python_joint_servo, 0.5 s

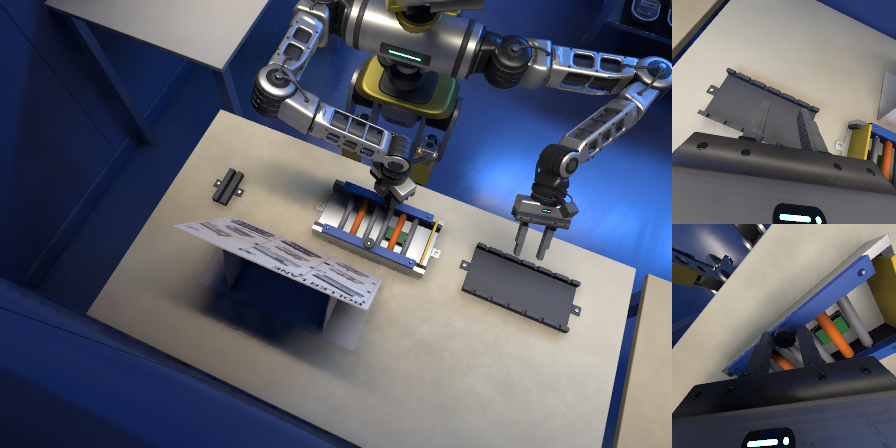R joints 100 2 -106 99 -83 73 -54, 343 64 916, 0 1 -100, 52 85 1, 35. L joints 79 102 -83 135 -127 55 55, 403 402 1001, 70 12 -71, 17 -99 0, 39. Torso joints 406. Base. Camera 889 117 1979, -37 -13 -92, -35 94 1
right.servo_j([1.741, 0.038, -1.848, 1.734, -1.445, 1.275, -0.940])
right.gripper.move(0.035)
left.servo_j([1.372, 1.788, -1.440, 2.363, -2.213, 0.966, 0.968])
left.gripper.move(0.039)
torso.move(0.406)
base.move(0.000, 0.000, 0.000)

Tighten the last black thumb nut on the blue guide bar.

right.servo_j([1.700, 0.044, -1.808, 1.733, -1.483, 1.323, -1.987])
left.servo_j([1.371, 1.788, -1.442, 2.363, -2.215, 0.965, 0.970])
